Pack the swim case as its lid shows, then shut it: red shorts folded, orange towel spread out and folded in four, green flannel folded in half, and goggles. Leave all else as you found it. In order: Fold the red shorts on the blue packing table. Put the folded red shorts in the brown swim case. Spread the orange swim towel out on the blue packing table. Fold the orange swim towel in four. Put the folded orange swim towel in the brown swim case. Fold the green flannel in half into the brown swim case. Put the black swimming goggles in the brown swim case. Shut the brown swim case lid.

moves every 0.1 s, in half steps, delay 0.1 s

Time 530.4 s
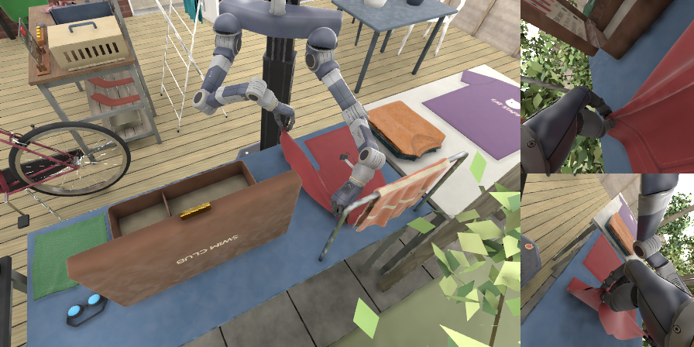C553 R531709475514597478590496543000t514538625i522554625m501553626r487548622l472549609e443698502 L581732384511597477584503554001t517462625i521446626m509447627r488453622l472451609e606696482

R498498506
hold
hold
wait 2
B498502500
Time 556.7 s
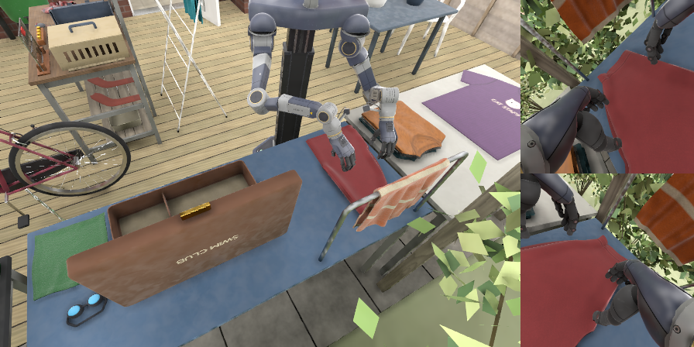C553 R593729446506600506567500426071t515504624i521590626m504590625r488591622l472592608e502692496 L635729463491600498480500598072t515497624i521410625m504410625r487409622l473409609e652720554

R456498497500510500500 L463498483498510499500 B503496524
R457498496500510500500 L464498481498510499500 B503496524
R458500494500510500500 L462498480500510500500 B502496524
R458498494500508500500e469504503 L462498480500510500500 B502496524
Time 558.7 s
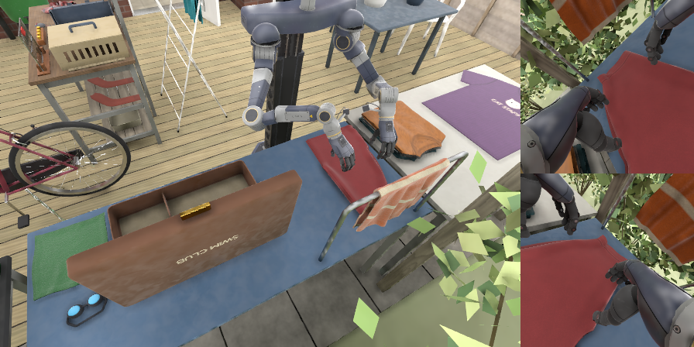C553 R593729446506600506567500425071t515504624i521590626m504590625r488591622l472592608e499701479 L635729463491600498480500598072t515497624i521410625m504410625r487409622l473409609e655712558

R476498498500506500500 L480498489500506500500 B501497513
R477500497500506500500 L482498490500506500500 B501498513
R480500496500504500500 L484498492500504500500 B502499512
R484500500500504500500 L485500493500504500500 B501499510
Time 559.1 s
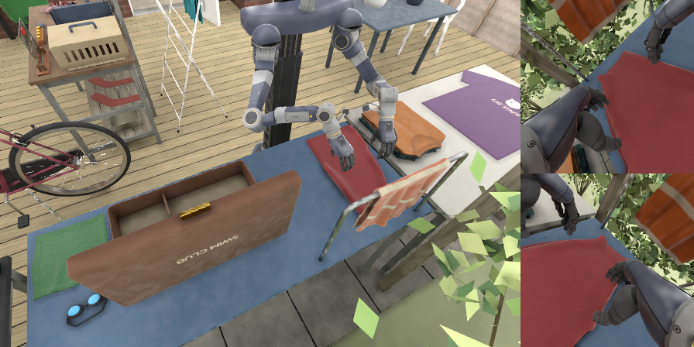C553 R593729446507600505567500425071t515504624i521590626m504590625r488591622l472592608e499703478 L635729463491600498480500598072t515497624i521410625m504410625r487409622l473409609e654711559

R484498500500504500500 L487500494 B501498509
R484498500 L488498496500502500500 B501498508
R487498500500502500500 L488498496500502500500 B501499507
R490500500 L490498497500504500500 B500499506
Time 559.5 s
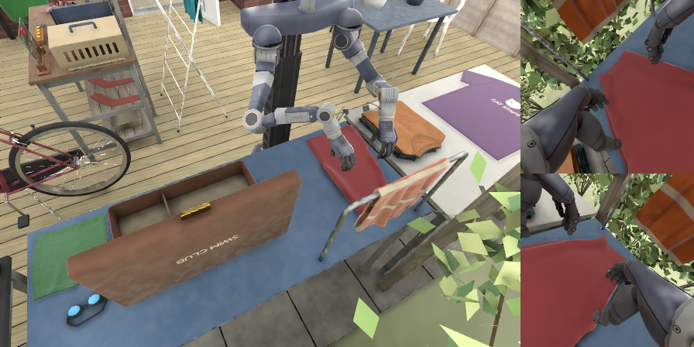C553 R593729446507600506567500426071t515504624i521590626m504590625r488591622l472592608e499704477 L635729463491600499479500598072t515497624i521410625m504410625r487409622l473409609e654711559

R493498499500502500500 L493498499 B500499504
R494498501 L496498499 B500500503
R496498502
L499500502
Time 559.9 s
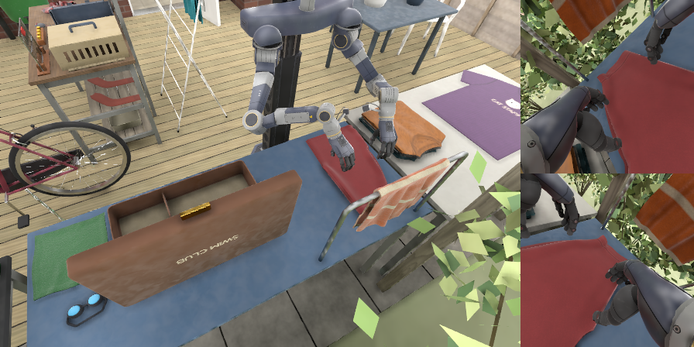C553 R593729446507600506567500426071t515504624i521590626m504590625r488591622l472592608e499704477 L635729464491600499480500598072t515497624i521410625m504410625r487409622l473409609e654710559

hold
hold
R505526494 L499524502498498499500
R510552488498502499500 L500548503
R512554489 L500552503497496500500
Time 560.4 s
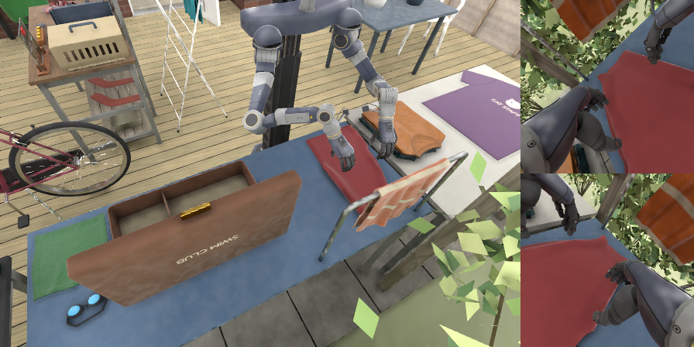C553 R594733445507600506567500425071t515504624i521590626m504590625r488591622l472592608e499707479 L635733464492600498479500598072t515497624i521410625m504410625r487409622l473409609e652713561

R509542492497500497500 L499542504497496500500
R503532497 L499532504498498499500
R500526500 L500526503
R500522500 L499522502
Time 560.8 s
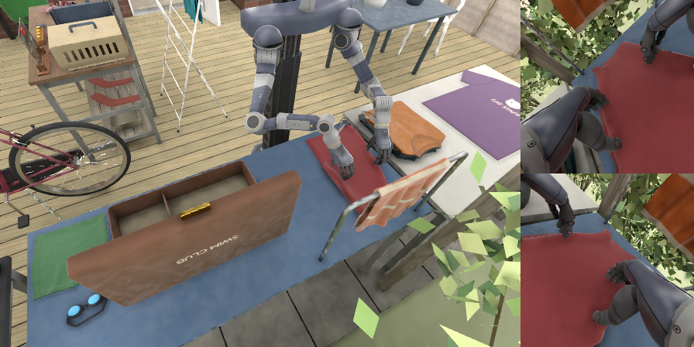C553 R595742444508600504566498425071t515504624i521590626m504590625r488591622l472592608e500710481 L635742464492600496477502597072t515497624i521410625m504410625r487409622l473409609e649717564

R499518502e500500500 L499518502
R499512502 L499512502
R500506500 L499508502
R499504502
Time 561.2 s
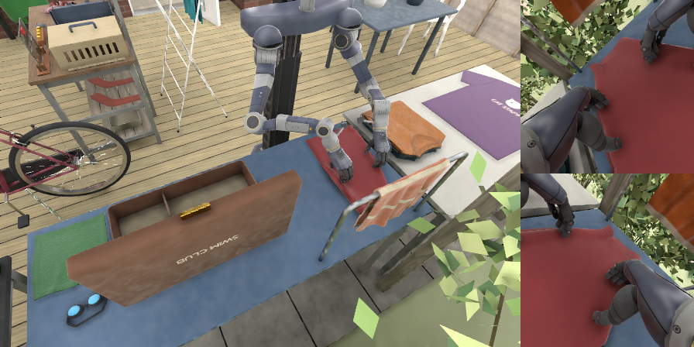C553 R595746443508600504566498425071t515504624i521590626m504590625r488591622l472592608e499710482 L635746464492600496477502597072t515497624i521410625m504410625r487409622l473409609e648719565

hold
hold
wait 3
R502498501 L500498503
hold
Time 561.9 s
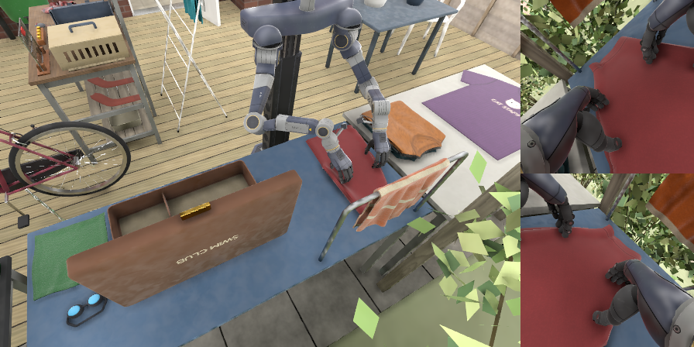C553 R596746443508600504566498425071t515504624i521590626m504590625r488591622l472592608e499711482 L635746464492600496477502597072t515497624i521410625m504410625r487409622l473409609e648719565

R500498503
hold
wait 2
R499502502 L499502502
R499506502 L499506502
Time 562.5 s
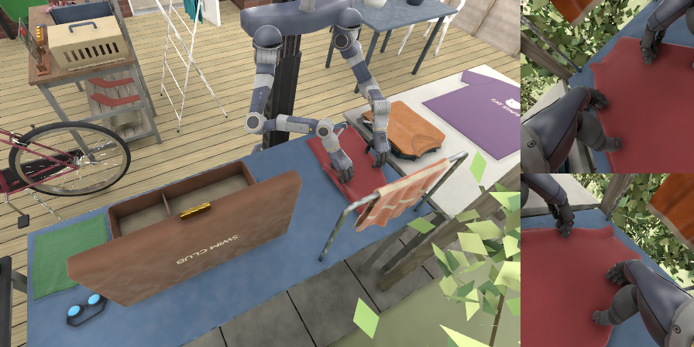C553 R596746443508600504566498425071t515504624i521590626m504590625r488591622l472592608e499711482 L635746464492600496477502597072t515497624i521410625m504410625r487409622l473409609e648719565

R500508503 L499508502
R500506503 L499506502
R500506503 L499506502
R500508503 L499508502
